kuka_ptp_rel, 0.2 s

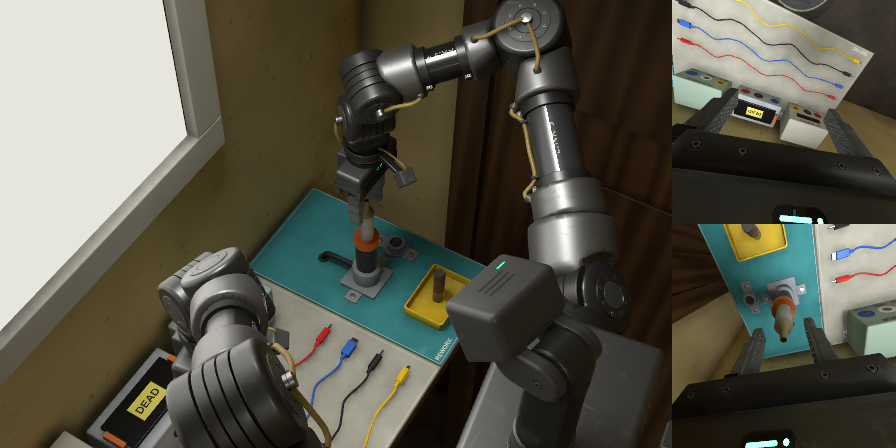R joints -47 122 35 107 -68 16 141, 455 -485 203, 0 0 -100, 16 99 0, 50. L joints 146 -8 -131 99 -30 48 -157, 457 -12 356, 0 0 -100, 0 100 0, 110. Torso joints 729. Camera -5 590 1591, 27 -57 -78, -91 -41 -2

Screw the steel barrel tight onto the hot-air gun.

R: PTP_REL {A1 6.73, A2 1.22, A3 -2.33, A4 2.63, A5 -1.60, A6 3.65, A7 1.67}
L: PTP_REL {A1 0.12, A2 -0.10, A3 0.05, A4 -0.24, A5 -0.04, A6 0.31, A7 -0.02}
SET_torso({t1 -1.5})
